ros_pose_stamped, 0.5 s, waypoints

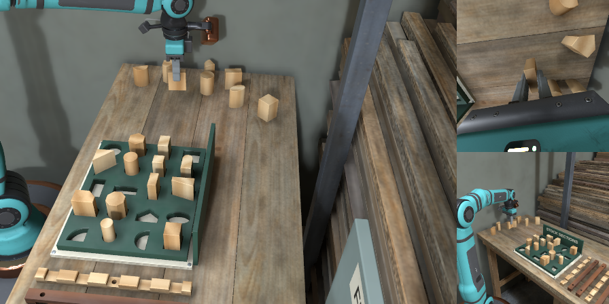R 541 249 86, 0 0 -100, -7 100 0, 18. Camera 695 -863 791, 0 75 -67, 100 3 4
pose: {position: {x: 0.5411, y: 0.2489, z: 0.0864}, orientation: {x: -0.036, y: 0.999, z: 0.002, w: 0.000}}
gripper: {position: 0.0179}

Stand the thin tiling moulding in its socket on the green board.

pose: {position: {x: 0.5076, y: 0.0563, z: 0.1255}, orientation: {x: -0.009, y: 1.000, z: 0.001, w: -0.002}}
gripper: {position: 0.0000}
